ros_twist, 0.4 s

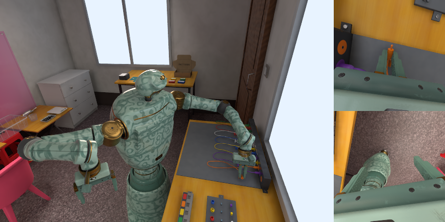R 297 -427 259, 0 1 -100, -36 -93 -1, 110. L 596 215 40, 18 -31 -93, -87 -50 0, 12. Base. Camera 825 -556 860, -63 61 -48, 71 70 -5

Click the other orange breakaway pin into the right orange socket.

right_twist: {linear: {x: 0.000, y: 0.000, z: 0.000}, angular: {x: 0.00, y: 0.00, z: 0.00}}
right_gripper: {position: 0.110}
left_twist: {linear: {x: 0.003, y: -0.004, z: -0.042}, angular: {x: 0.00, y: 0.00, z: 0.00}}
left_gripper: {position: 0.000}
cmd_vel: {linear: {x: 0.000, y: 0.000}, angular: {z: 0.000}}
